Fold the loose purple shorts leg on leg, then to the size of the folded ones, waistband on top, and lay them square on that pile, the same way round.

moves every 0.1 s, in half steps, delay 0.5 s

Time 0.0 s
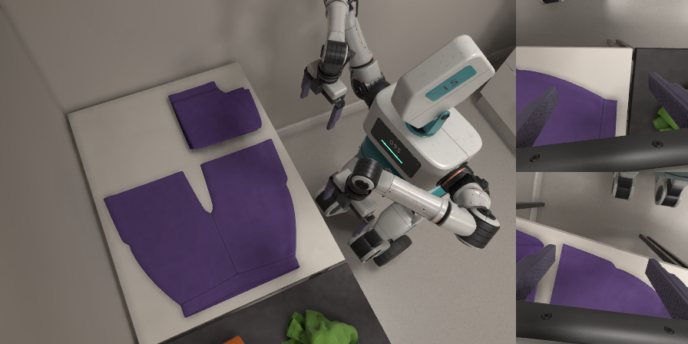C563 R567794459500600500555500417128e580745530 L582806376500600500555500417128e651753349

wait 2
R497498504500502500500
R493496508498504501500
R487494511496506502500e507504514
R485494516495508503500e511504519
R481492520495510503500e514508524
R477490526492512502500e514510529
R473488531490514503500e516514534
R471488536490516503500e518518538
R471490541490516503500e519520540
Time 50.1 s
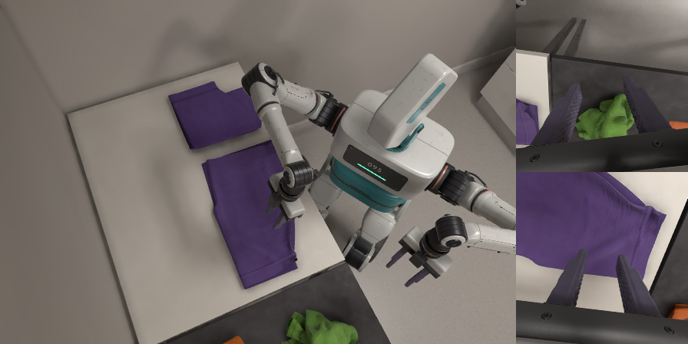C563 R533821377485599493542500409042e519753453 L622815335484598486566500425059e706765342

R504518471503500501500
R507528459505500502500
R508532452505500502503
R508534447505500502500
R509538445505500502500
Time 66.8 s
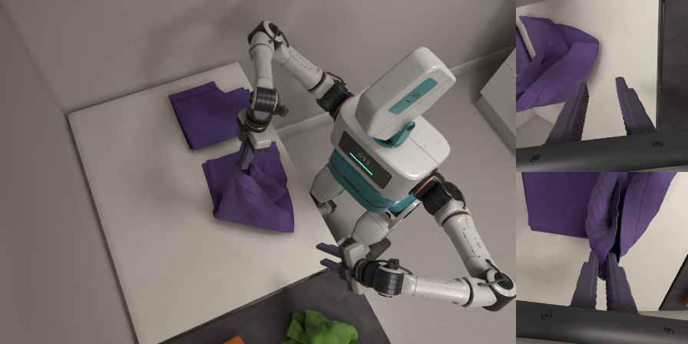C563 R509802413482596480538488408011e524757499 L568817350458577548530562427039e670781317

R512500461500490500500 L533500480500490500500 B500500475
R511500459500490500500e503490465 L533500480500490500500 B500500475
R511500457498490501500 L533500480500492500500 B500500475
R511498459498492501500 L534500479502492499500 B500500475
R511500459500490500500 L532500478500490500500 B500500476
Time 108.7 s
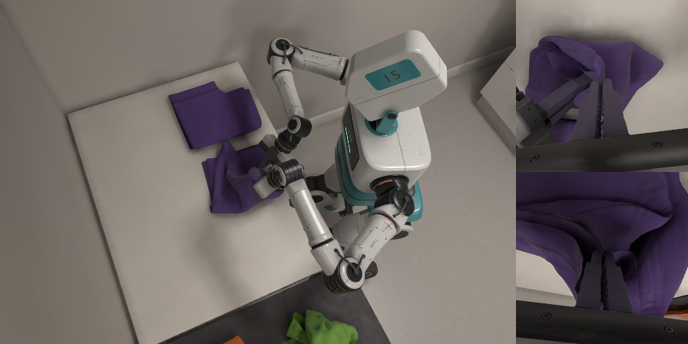C563 R518850421447574460560500420004e540799522 L522828408474593528426500432004e575785326

hold
R500504500
hold
hold
hold
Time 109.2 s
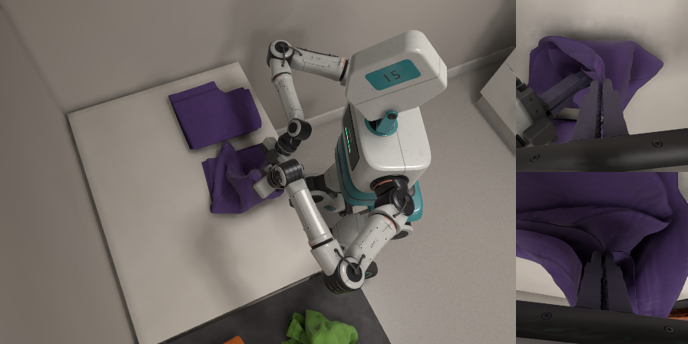C563 R518854420447574459560500420004e539801521 L522828408474593528426500432004e575785326

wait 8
R496496495
R491494491
R489492490
R489494490
R493496495
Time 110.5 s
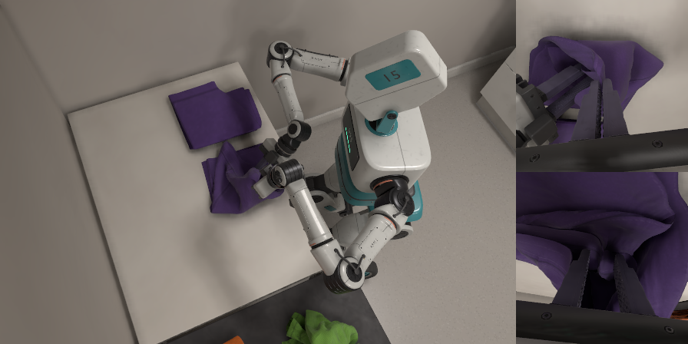C563 R518855420447574460560500420034e539801521 L522828408474593528426500432004e575785326

hold
hold
R500500500500500500490
R500500500500500500490
R500500500500500500490
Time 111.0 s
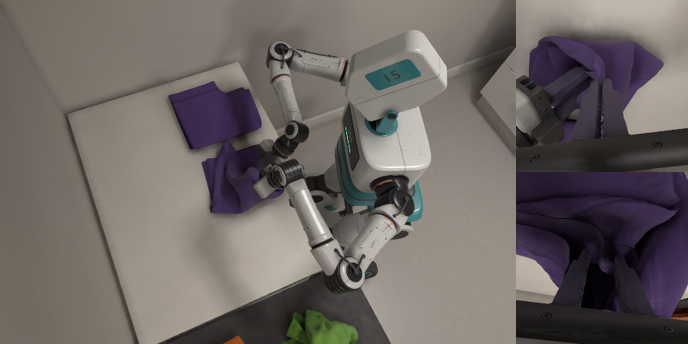C563 R516853417447575460560500420034e539800519 L522828408474593528426500432004e575785326

hold
R500500500500500500492
hold
hold
hold
R500500500500500500493
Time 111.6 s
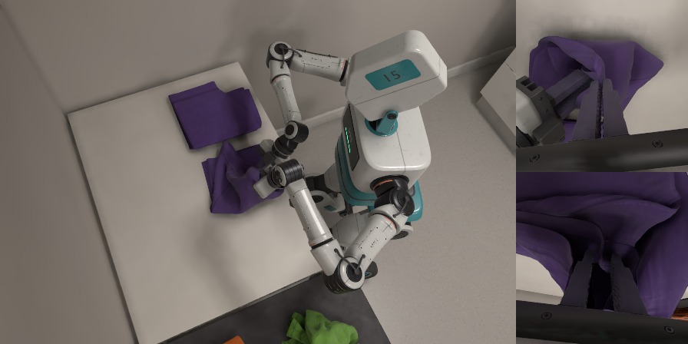C563 R516853418447574460560500420024e539800519 L522828408474593528426500432004e575785326

hold
hold
hold
R500500500500500500495
hold
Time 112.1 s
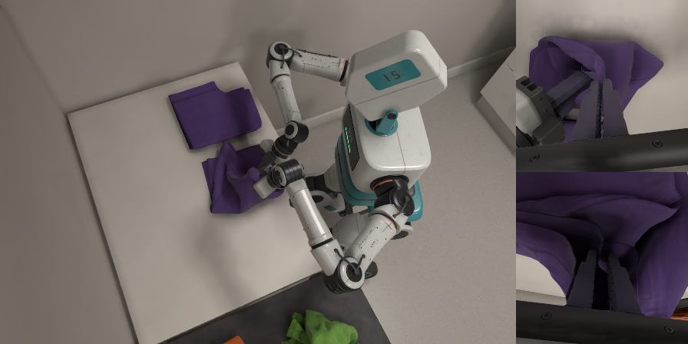C563 R516853418447574460560500420008e539800519 L522828408474593528426500432004e575785326

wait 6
R498498505
R495494509
R495490513
R495488518
R493486519
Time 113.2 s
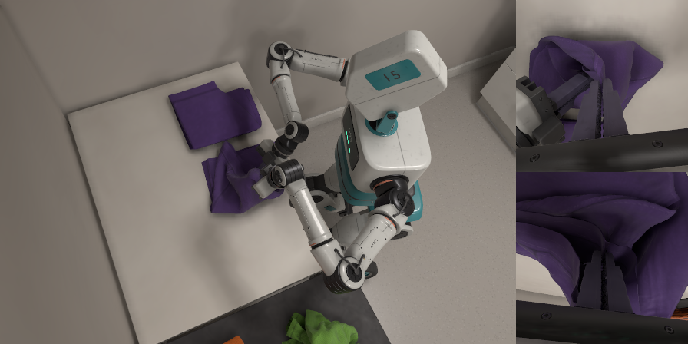C563 R516853418447574460560500420004e539800519 L522828408474593528426500432004e575785326

R492486520
R492486521
R494488520
R494490516
R494492512
